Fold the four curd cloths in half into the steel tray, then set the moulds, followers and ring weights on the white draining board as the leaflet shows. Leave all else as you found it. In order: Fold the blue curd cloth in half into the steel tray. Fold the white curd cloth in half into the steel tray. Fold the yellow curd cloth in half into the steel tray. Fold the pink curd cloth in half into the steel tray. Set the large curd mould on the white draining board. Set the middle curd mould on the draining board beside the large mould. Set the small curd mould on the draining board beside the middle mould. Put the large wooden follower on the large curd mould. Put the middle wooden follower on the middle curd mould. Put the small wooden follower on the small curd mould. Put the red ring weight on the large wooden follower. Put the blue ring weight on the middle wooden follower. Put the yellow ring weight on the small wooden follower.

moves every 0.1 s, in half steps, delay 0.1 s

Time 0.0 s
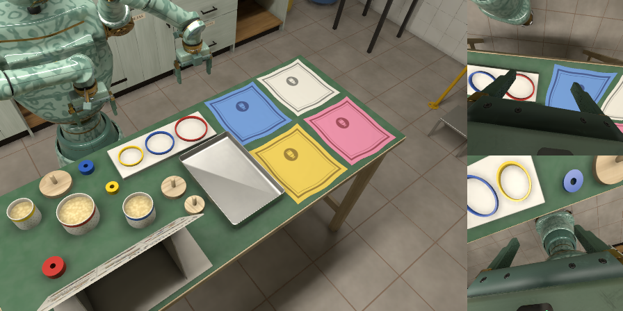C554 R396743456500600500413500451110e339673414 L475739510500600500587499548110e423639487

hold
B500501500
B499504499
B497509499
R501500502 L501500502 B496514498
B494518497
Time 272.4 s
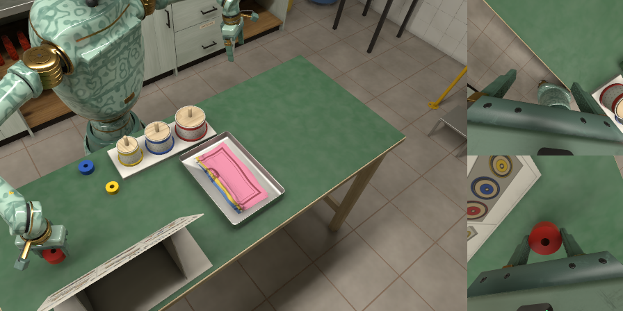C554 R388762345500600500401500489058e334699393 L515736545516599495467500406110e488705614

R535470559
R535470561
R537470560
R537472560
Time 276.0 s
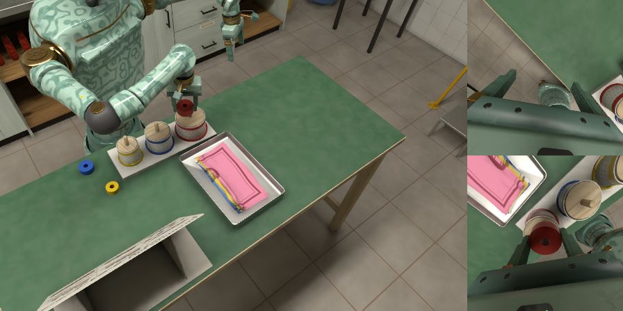C554 R471736466499600500401499489058e422694414 L515736546516599495467500406110e488705614

R511510526
R508510523
R504506515
hold
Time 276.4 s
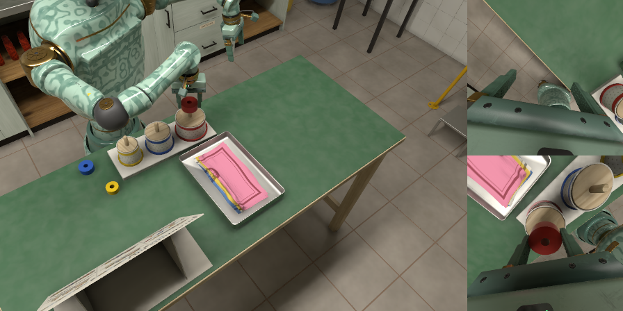C554 R473739472499600500401499489058e426695419 L515736546516599495467500406110e488705614

hold
hold
hold
hold
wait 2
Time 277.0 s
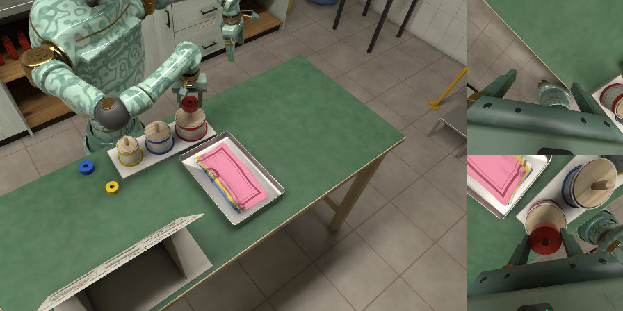C554 R474739473499600501401499489058e426696419 L515736546516599495467500406110e488705615

R496498501499500498500
R494502502
R494504500499500498500
R496504499
R498504501
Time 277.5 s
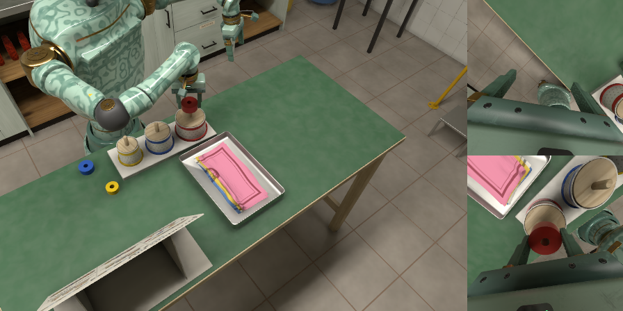C554 R473740473500600500401500489058e426697419 L515736546516599495467500406110e488705615

R500504500
R500504500
R498504501
R498506501
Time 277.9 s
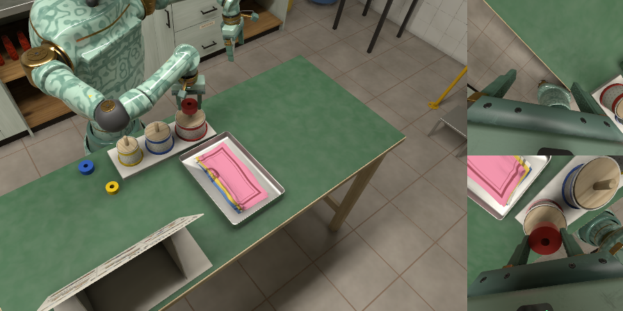C554 R473742473500600500401500489058e426697418 L515736546516599495467500406110e488705615

R498506501
R498508501
R498508501
R498508501
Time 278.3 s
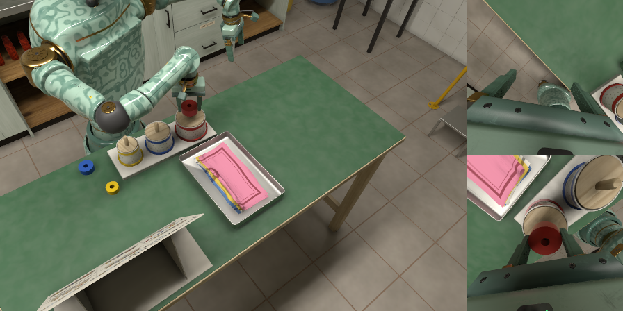C554 R473744473500600500401500489058e426699418 L515736546516599495467500406110e488705615

R498506501
R498508501
R498508501
R498508501
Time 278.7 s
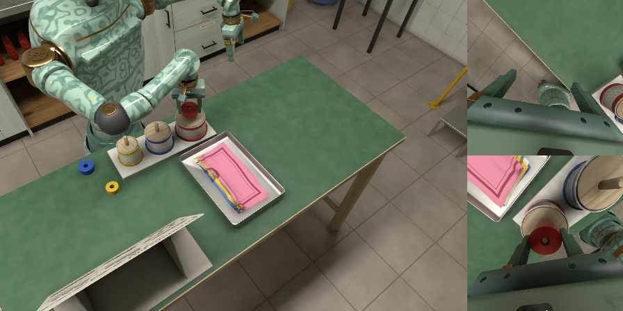C554 R473747473500600500401500489058e426700418 L515736546516599495467500406110e488705615

R498508501e501514502
R498508501
R498506501
R500504500
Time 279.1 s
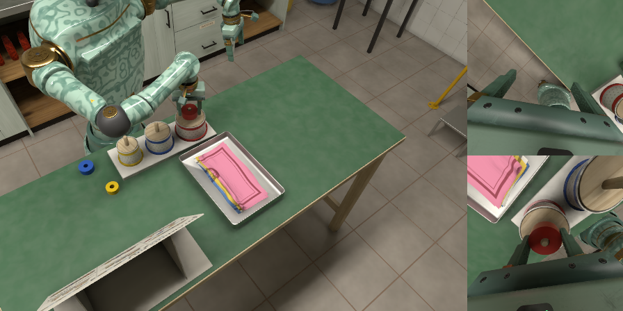C554 R473749473500600500401500489058e425703418 L515736546516599495467500406110e488705615

R500504500
R498502501
R498502501
R498500501
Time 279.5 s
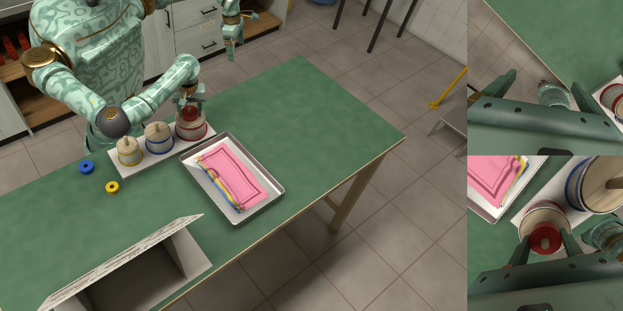C554 R473751473500600500401500489058e425704418 L515736546516599495467500406110e488705615

R498500501
R498500501
R498502501
hold
R498496501
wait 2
